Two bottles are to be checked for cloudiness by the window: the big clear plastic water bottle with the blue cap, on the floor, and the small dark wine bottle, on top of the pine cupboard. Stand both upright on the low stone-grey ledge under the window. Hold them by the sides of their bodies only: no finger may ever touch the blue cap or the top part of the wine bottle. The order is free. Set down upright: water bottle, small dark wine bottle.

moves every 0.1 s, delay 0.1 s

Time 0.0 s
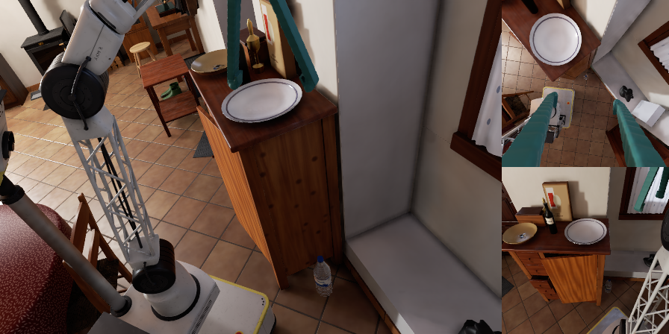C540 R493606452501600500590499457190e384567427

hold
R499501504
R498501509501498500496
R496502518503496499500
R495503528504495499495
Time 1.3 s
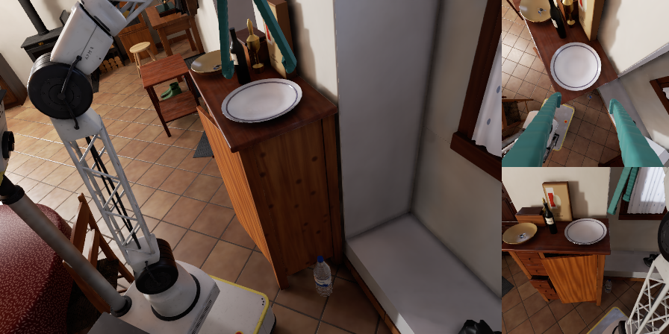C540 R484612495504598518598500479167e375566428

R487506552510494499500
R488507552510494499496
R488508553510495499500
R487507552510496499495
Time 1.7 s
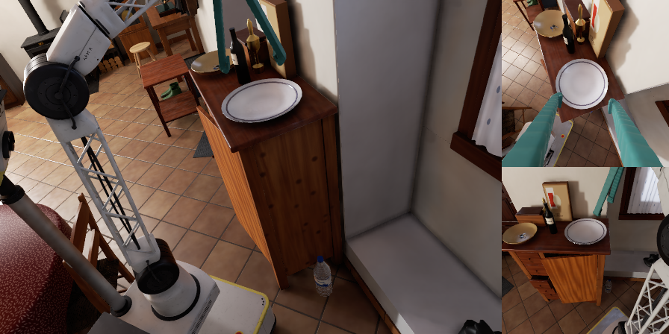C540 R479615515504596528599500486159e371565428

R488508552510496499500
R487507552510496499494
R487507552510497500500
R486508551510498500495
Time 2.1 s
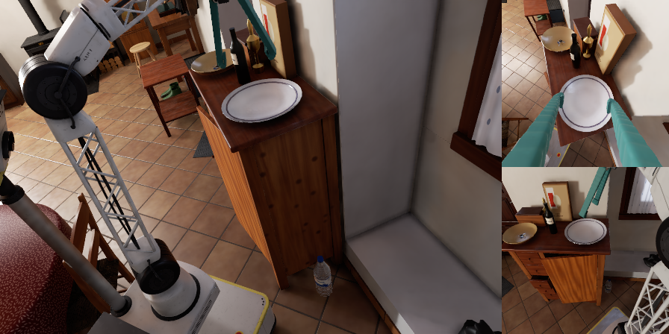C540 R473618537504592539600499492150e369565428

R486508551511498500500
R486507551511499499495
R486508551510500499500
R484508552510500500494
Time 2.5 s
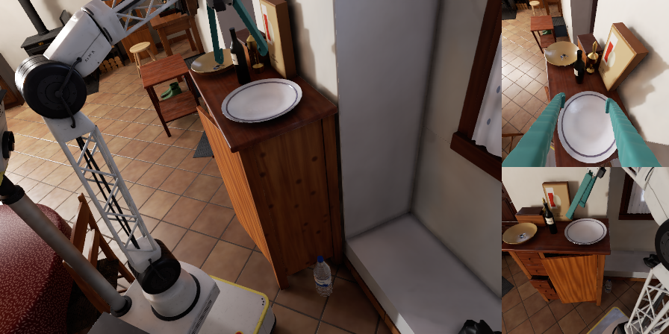C540 R466623562503586551600500495140e368565429

R485508551510500500500
R485508550510501499496
R486507546510501499500
R488506540509501500500
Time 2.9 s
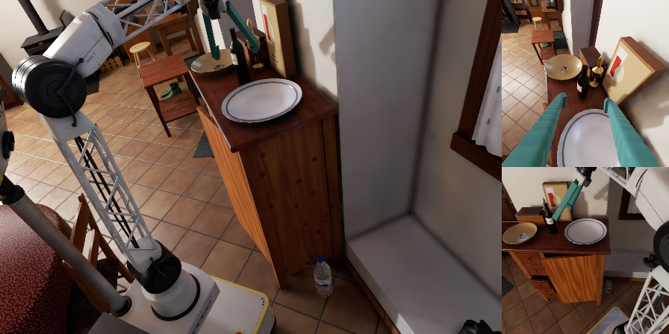C540 R459626584504580560600499494132e367565429

R492505530507502500500
R494503519505501500500
R497501509
R500501504502500500500
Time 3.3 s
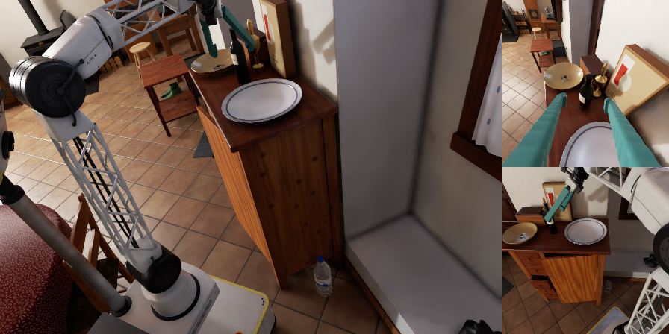C540 R455628595505575566600500492132e366565429

hold
hold
R500500500500500500497
R501503502
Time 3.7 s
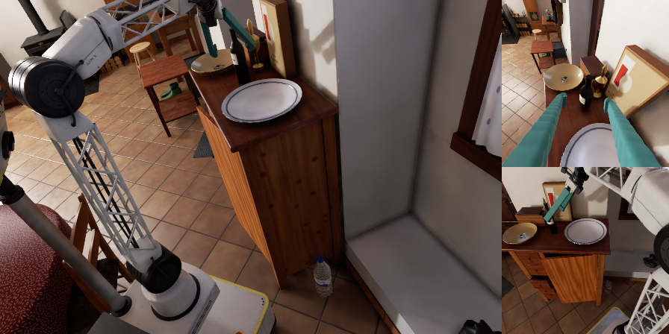C540 R455629596505574567600500492132e366565429

R502508505500499500492
R503517509500497500500
R504524512500496500486
R504528515500496500500
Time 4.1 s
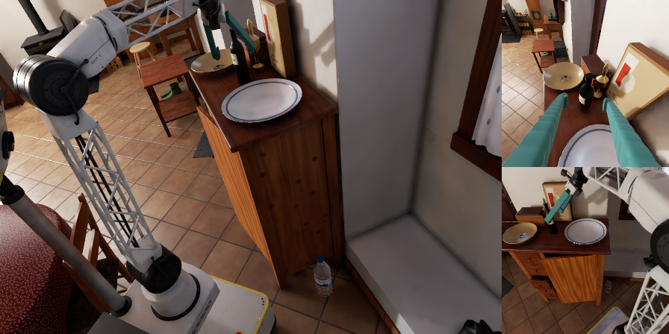C540 R456634599504574567600500495122e367565431

R504530517500496500489
R503527518501497500500
R502524517500498500488
R501521516500499500500
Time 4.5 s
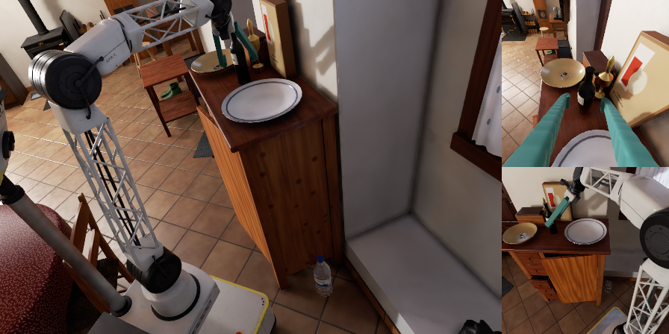C540 R457646606500574567600500500106e373566437

R501519515500500500493
R500513511
R500509508
hold
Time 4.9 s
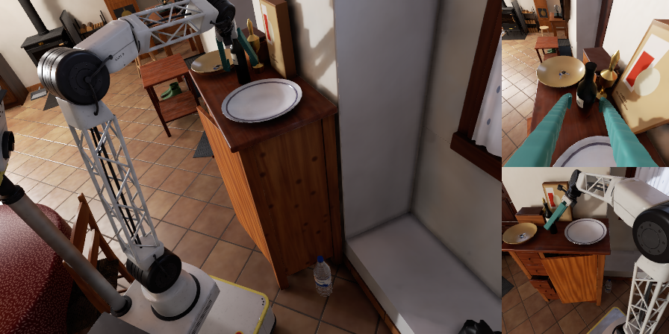C540 R457653612500574567600500500095e376567442

R500501501
hold
R500500500500500500460
R500500500500500500460
R500500500500500500460
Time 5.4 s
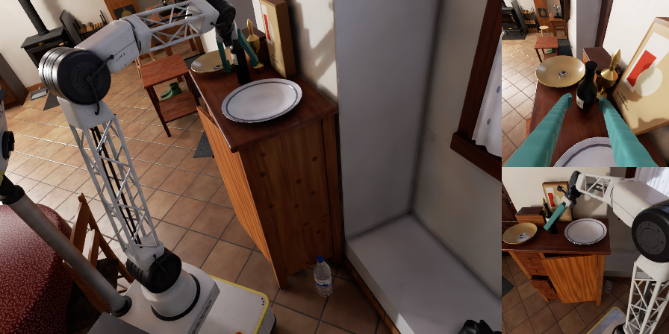C540 R457654612500574567600500500095e376567443

hold
R500499499500500500460
R500499500500500500460
R500500500500500500466
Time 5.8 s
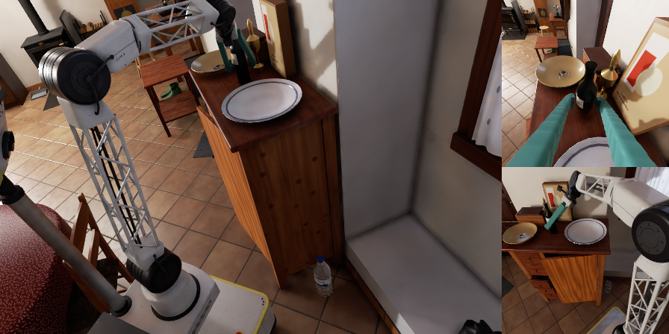C540 R457654612500574567600500500071e376567443

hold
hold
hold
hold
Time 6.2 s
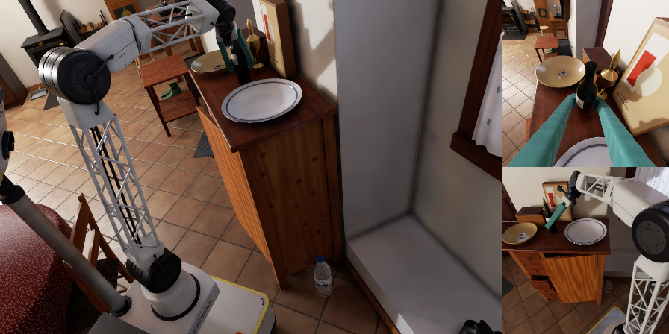C540 R457654613500574567600500500061e376567443

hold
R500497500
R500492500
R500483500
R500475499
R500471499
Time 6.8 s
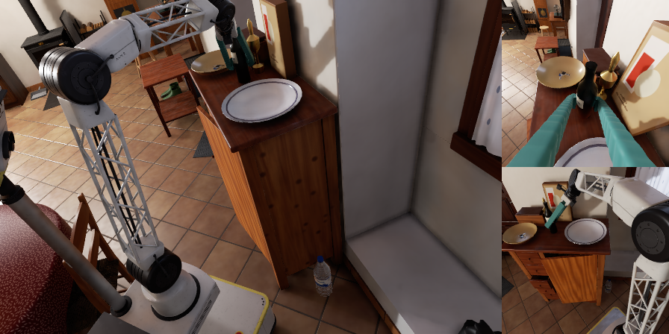C540 R457651613500575567600500500062e377567443

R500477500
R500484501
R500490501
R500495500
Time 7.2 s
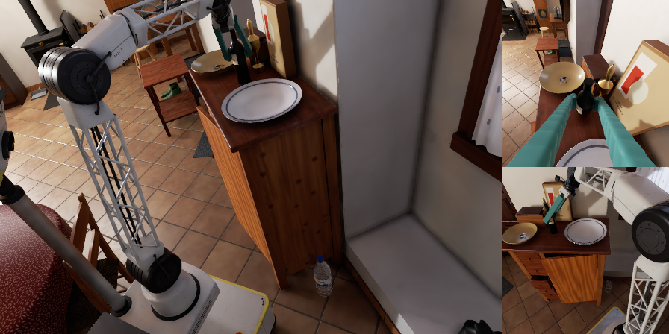C540 R457641612500575566600500500062e376567443

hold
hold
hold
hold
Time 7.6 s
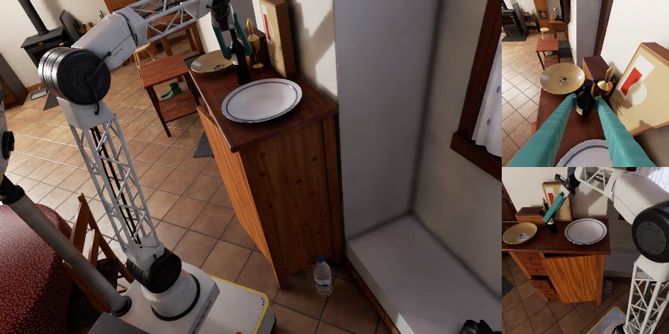C540 R457640612500574567600500500062e376567442

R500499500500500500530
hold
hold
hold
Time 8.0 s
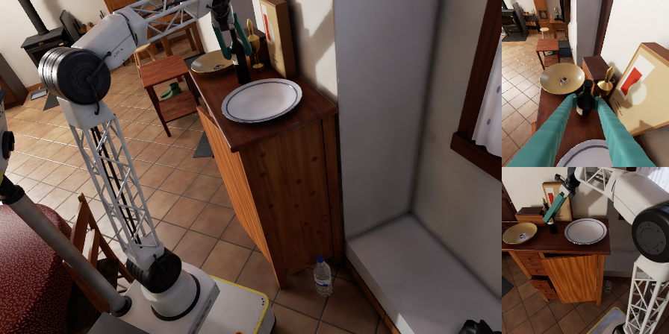C540 R457640612500574567600500500060e376567442

hold
R500500500
hold
hold
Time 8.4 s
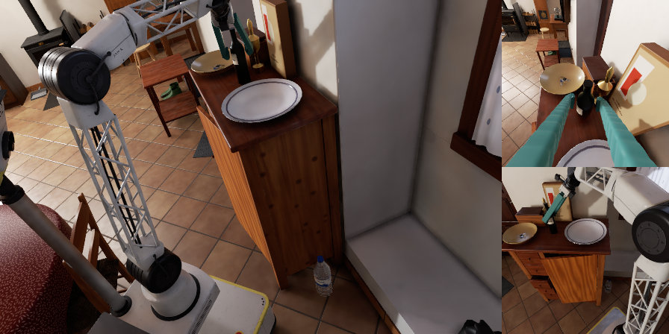C540 R457639612500574567600500500079e376567442

hold
hold
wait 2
R500504500
R500508500
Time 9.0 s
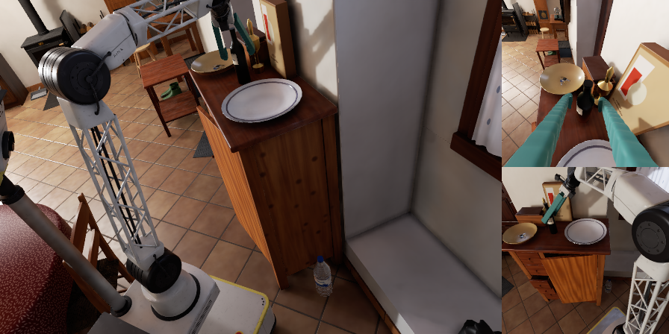C540 R457639612500574567600500500091e376567443

R500515500
R500521500
R500524500
R500523499
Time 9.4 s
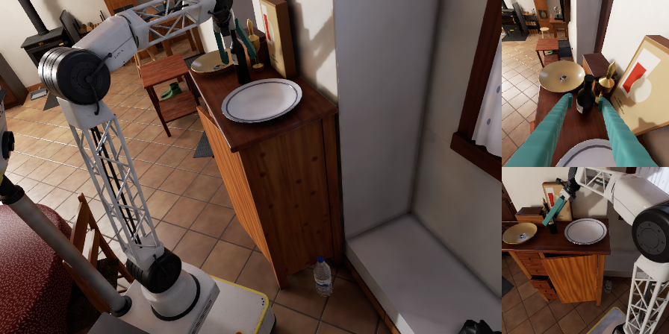C540 R457646613500574567600500500091e376567442

R500517499
R500511500
R500505500
R500502500
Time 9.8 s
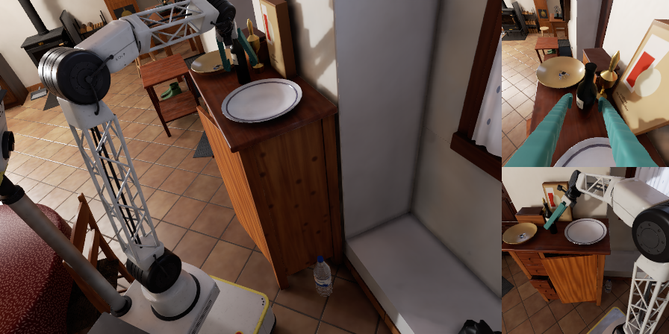C540 R457653612500574567600500500091e376567442

hold
R500500500500500500460
R500500500500500500460
R500500500500500500460
hold
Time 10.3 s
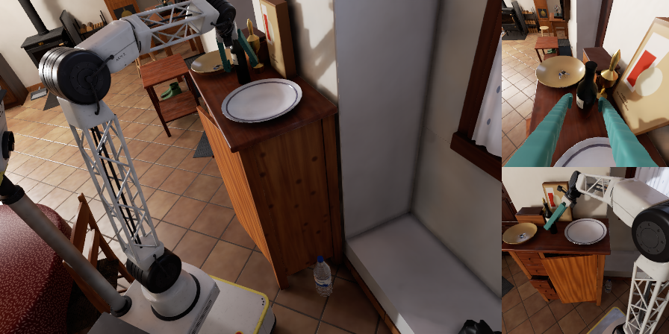C540 R457654613500574567600500500091e376567443

R500500500500500500460
R500500499500500500461
hold
R500499500
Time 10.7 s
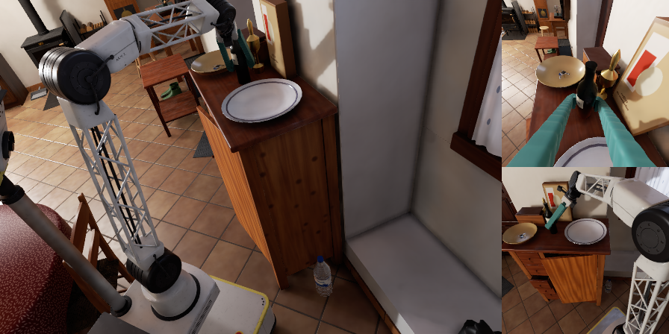C540 R457654612500574567600500500061e376567443

hold
hold
hold
hold
R500496500
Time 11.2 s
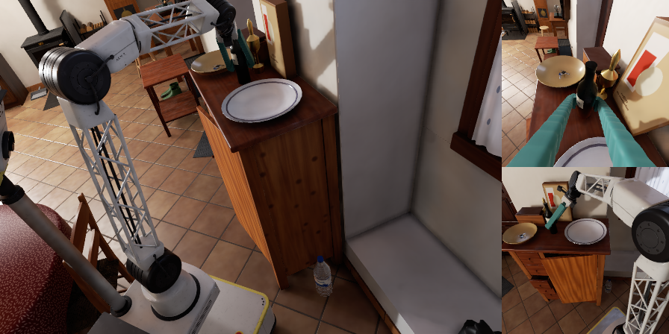C540 R457654612500574567600500500061e377567443

R500491500
R500483500
R500476499
R500471499
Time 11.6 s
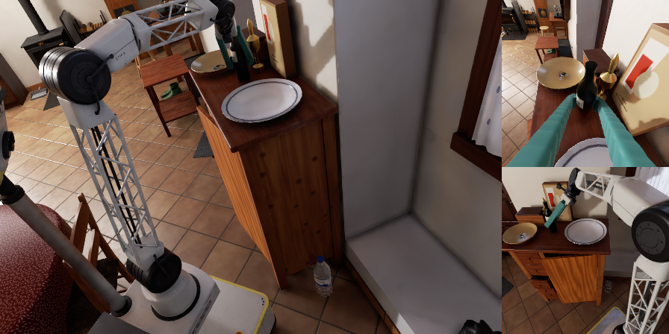C540 R458650613500575567600500500061e377567443

R500472499
R500480500
R499488500
R500493500
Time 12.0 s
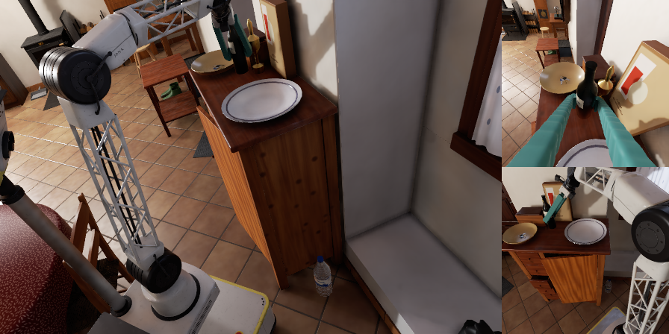C540 R458641612500575566600500500061e377567443

hold
hold
hold
R503496494
R507494488
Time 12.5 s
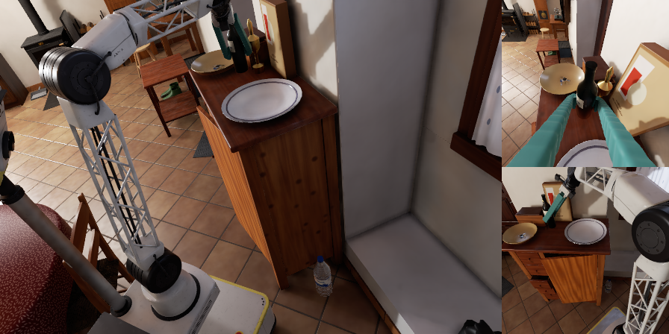C540 R458639613500574567600500500061e377567443

R513490479
R519488471500501500500
R525485462500503499500
R528485457499504499500
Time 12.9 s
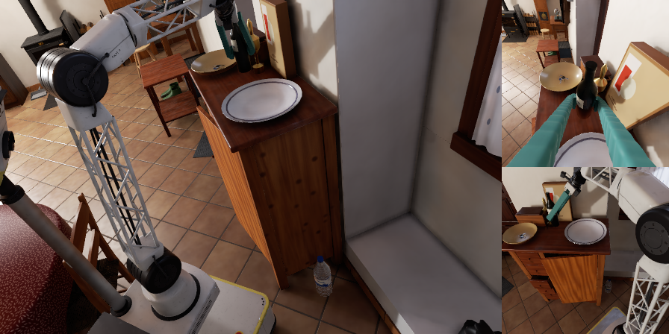C540 R463636604499574567600501500061e376567439

R530486455499504499500
R531488455499504500500
R531489454499505500500
R531490454498506499500
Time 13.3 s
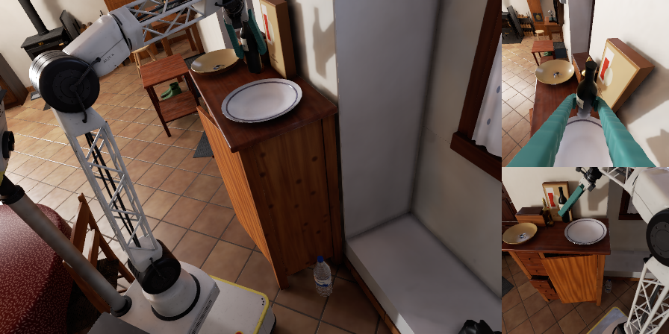C540 R474631588502573568600500496061e374566433

R532492454498507499500
R532493454499507499500
R533495453499508499500
R533497453498509499500
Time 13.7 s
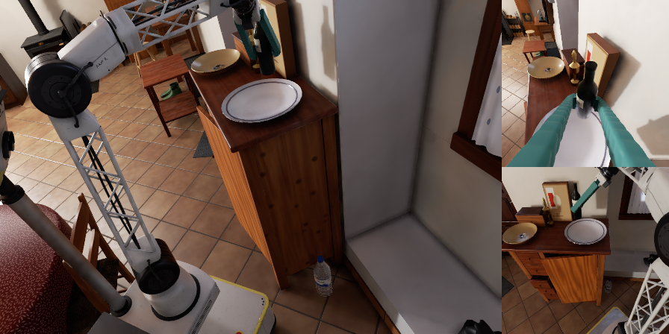C540 R488628569508574567599501488061e372565429

R533500455498509500500
R532501455499509500500
R533503454499510499500
R533504454498511499500
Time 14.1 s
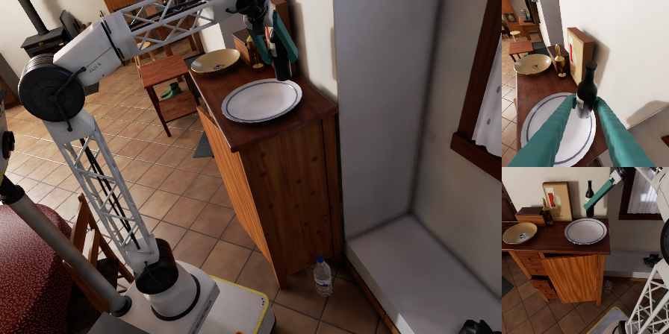C540 R505627547516573566597501475061e370565426

R533508456498511500500
R534510457498512500500
R534514458499512499500
R533518460498513499500
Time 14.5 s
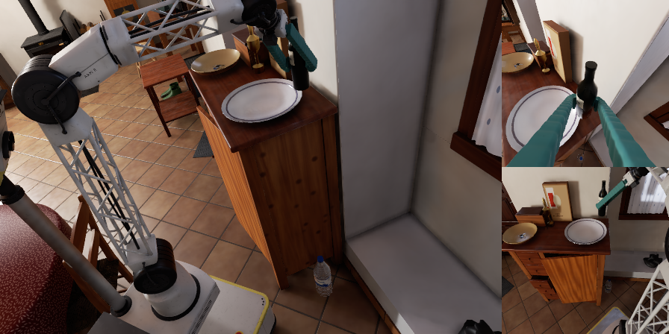C540 R519631528526574563592501460061e369565424

R534524462498513499500
R534528465498513500500
R533532469499514500500
R532536473499514500500
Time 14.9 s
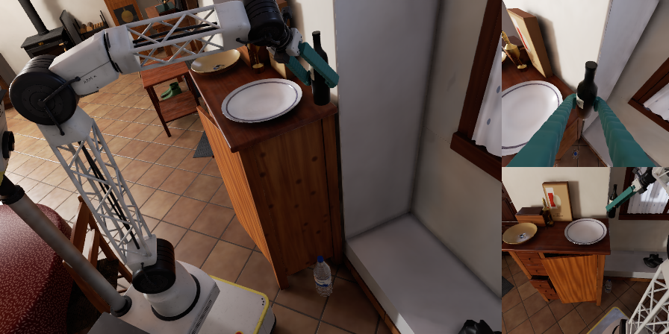C540 R532639513536574557585500447061e370565423

R529540477498514500500
R528544481498513500500
R526546486499513500500
R524548489499512500500
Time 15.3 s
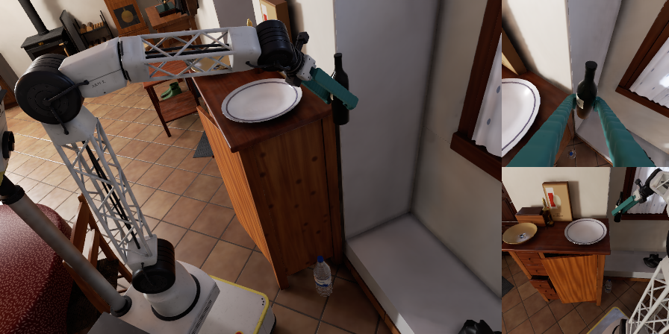C540 R548658502547574548571500429061e373565424

R522549493499512500500
R520550495499511500500
R519551496499510500500
R519552494500510501500
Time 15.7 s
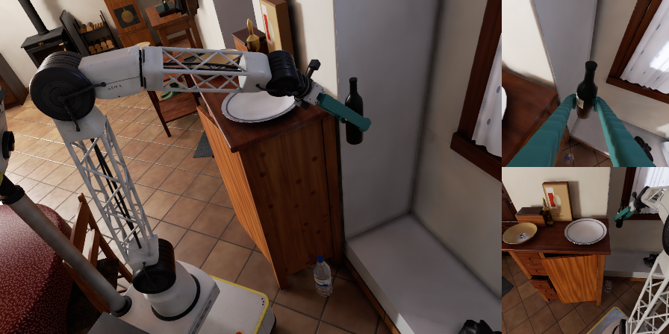C540 R558680498555574539557500418061e380566426

R519551494500510501500
R518551494500510501500
R517550493499510500500
R517550492499509500500
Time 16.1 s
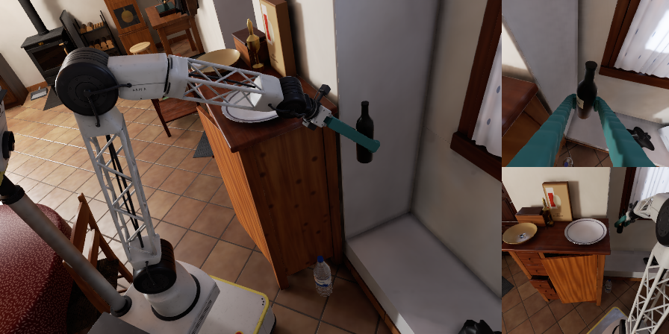C540 R567703495560574530544500410061e392568431

R517550493500508500500
R517551492500507501500
R516550490500505501500
R516551489500504501500
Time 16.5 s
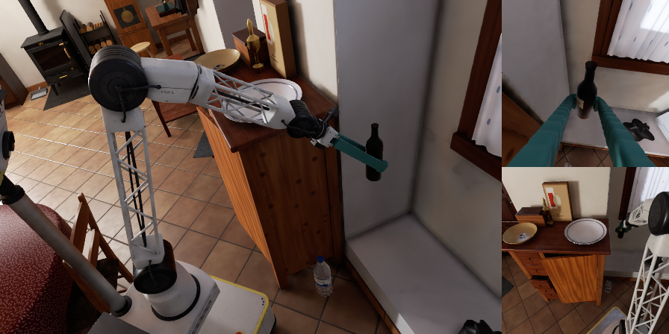C540 R574722492564574523534500406061e407572436

R516551489500503500500
R516552489499502500500
R516551487499502500500
R515552486500502501500
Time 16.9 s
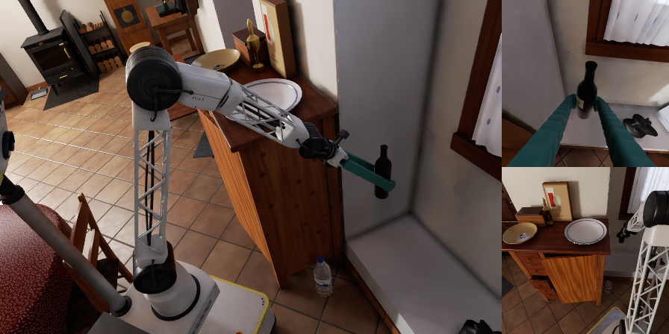C540 R582747487565574519528500404061e426579441

R514551485500502501500
R514551485500502500500
R515550486500502500500
R515550485500502500500
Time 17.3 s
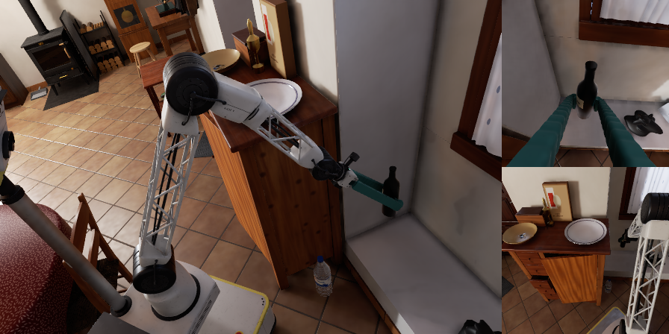C540 R589770481565574517525500403061e445589444

R514550485499502501500
R514550486499503500500
R514550486
R514550485500502500500
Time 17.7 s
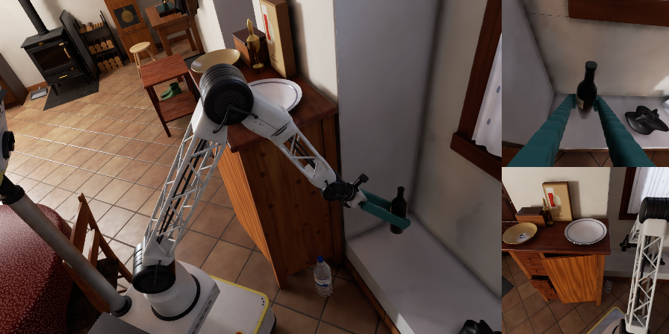C540 R596792475566574515522500403061e465602445

R514550485500502501500
R514549486499502501500
R514549486499503500500
R514549486
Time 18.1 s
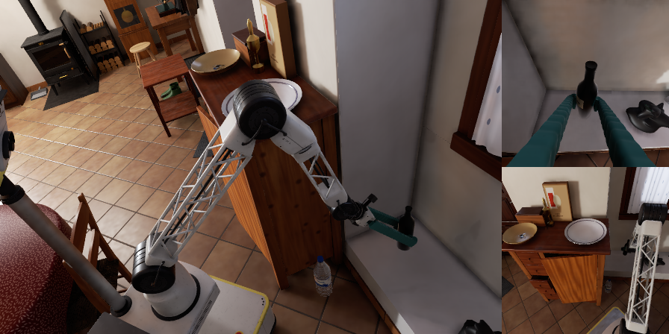C540 R603815469566574513520500402061e483618445

R515550485500502500500
R514549485500502500500
R513548487500502500500
R511546489
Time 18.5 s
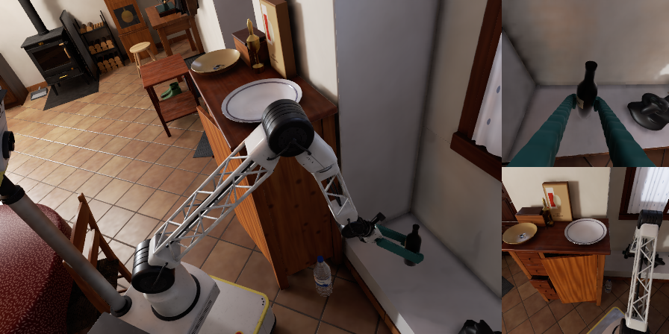C540 R609835463566574512517500401061e500637444

R510543490500502499500
R507540492
R504536495
R502532498
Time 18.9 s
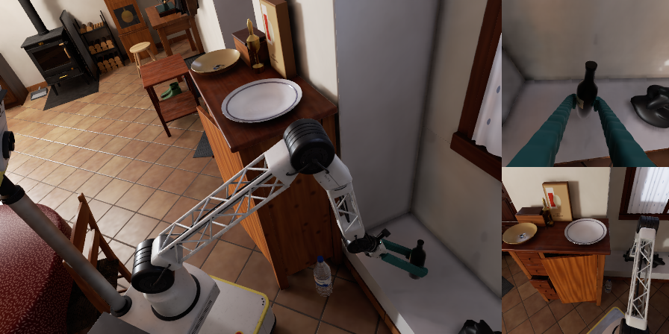C540 R614855458567574510515500401061e512655443

R501523499
R500514499
R499505500
hold
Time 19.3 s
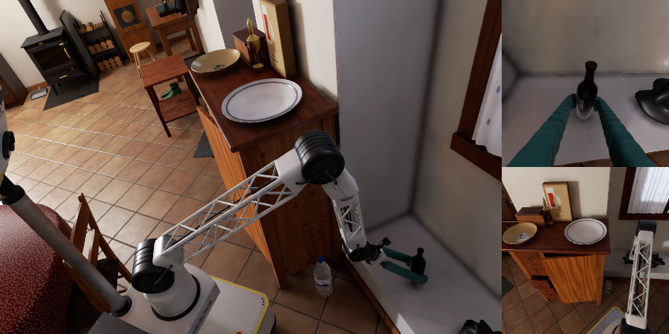C540 R615869457567574510514500401061e517665443

hold
hold
R500497500
hold
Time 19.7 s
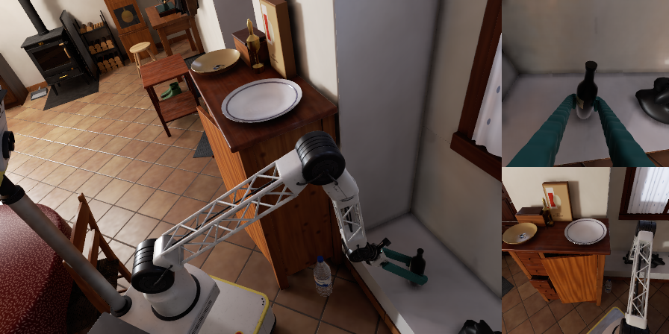C540 R615870457567574510514500401061e517666444

R500496500
hold
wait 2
R499499500
R499501500
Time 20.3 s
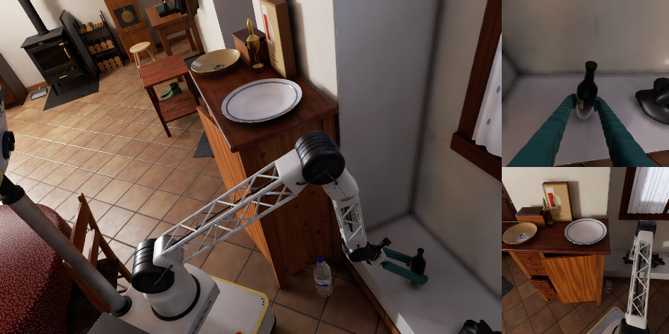C540 R615869457567574510514500401061e517665443

R500503500
R500503500
R499502500
R499502500
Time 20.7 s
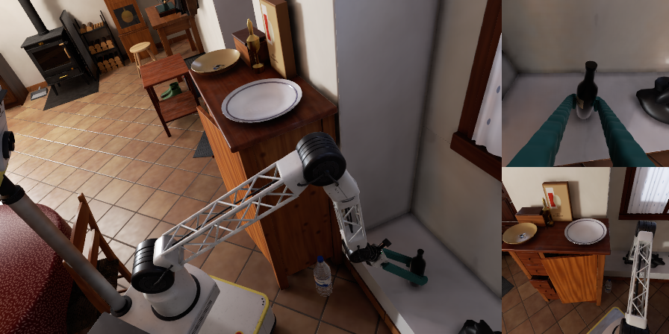C540 R615871457567574510514500401061e518667444

R499498500
hold
hold
hold
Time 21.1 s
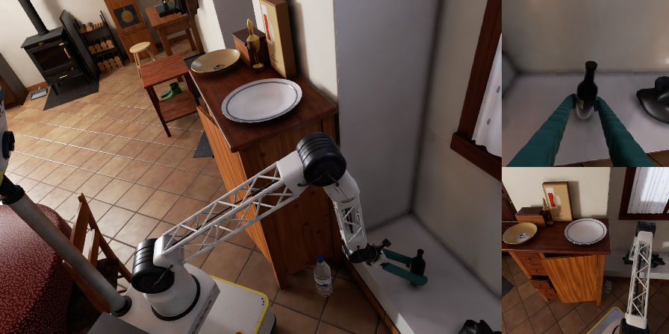C540 R615871457567574510514500401061e518667444

hold
hold
R500499500500500500527
hold
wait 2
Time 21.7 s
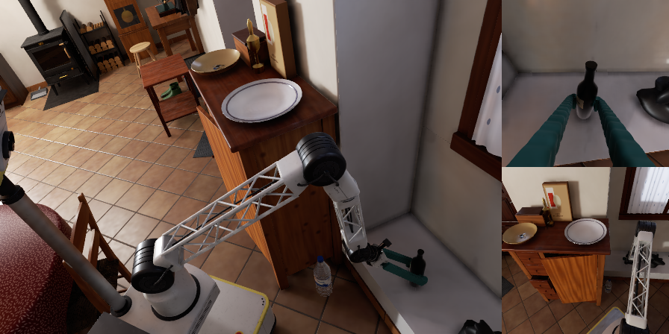C540 R615871457566574510514500401061e518667444

hold
hold
hold
R500500500
